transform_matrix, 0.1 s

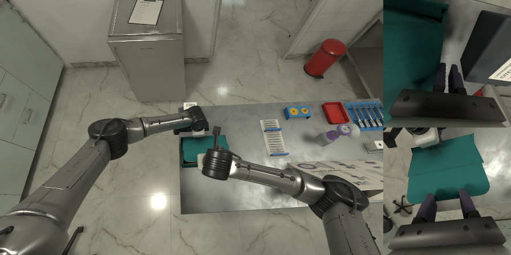R 378 -19 237, 28 8 -96, 27 -96 0, 50. L 538 43 77, 3 -13 -99, 96 27 0, 10. Base. Head 13 66. Camera 218 13 869, 39 9 -91, 22 -98 0
right matrix: 0.921 0.269 0.283 0.378 0.258 -0.963 0.077 -0.019 0.293 0.002 -0.956 0.237; gripper: 0.050
left matrix: -0.264 0.964 0.035 0.538 0.955 0.266 -0.134 0.043 -0.138 -0.002 -0.990 0.077; gripper: 0.010
base: 0.000 0.000 0.000
head: 0.221 1.155

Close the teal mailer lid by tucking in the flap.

right matrix: 0.894 0.269 0.358 0.370 0.250 -0.963 0.099 -0.021 0.371 0.001 -0.929 0.227
left matrix: -0.264 0.964 0.035 0.537 0.954 0.266 -0.134 0.043 -0.139 -0.002 -0.990 0.073
head: 0.219 1.155
